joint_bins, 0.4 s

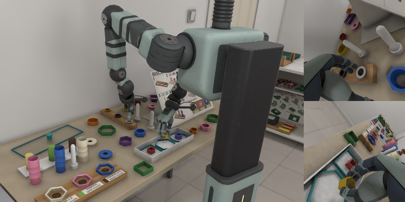R joints 87 8 44 115 8 11 -108, 245 57 63, -2 3 -100, -29 96 3, 21, tips 13 22 104, 20 56 106, 6 56 105, -9 36 48. L joints 111 8 3 118 -23 33 -51, 427 132 90, -1 0 -100, -82 57 1, 66, tips 13 0 105, 20 -79 105, 5 -79 105, -8 -34 55. Torso joints 804. Base. Camera -671 754 681, 77 -52 -38, -54 -84 5

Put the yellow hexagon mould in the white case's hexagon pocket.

125 128 125 126 127 127 126 18 128 128 128 128 128 128 128 128 128 128 128 128 128 128 128 128 128 128 128 209 128 128 128 128 128 128 128 128 128 128 128 128 128 128 128 128
